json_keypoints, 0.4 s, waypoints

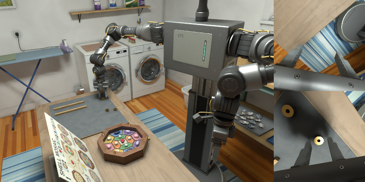R 288 -630 49, -1 0 -100, -68 74 1, 40. L 430 317 214, 1 -3 -100, -93 -36 0, 80. Base. Camera 1020 529 763, -61 -65 -46, -71 70 -5
{"right": {"points": [288.2, -630.2, 169.1, 307.8, -651.8, 48.9, 267.2, -607.6, 49.3]}, "left": {"points": [428.4, 320.8, 333.7, 383.0, 299.6, 213.6, 476.9, 335.3, 213.8]}, "base": [0.0, 0.0, 0.000]}

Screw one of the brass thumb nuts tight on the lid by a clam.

{"right": {"points": [288.7, -630.6, 145.1, 309.1, -653.4, 25.2, 268.9, -608.8, 25.0]}, "left": {"points": [429.0, 321.9, 333.9, 383.6, 299.7, 214.0, 477.4, 335.5, 213.9]}}
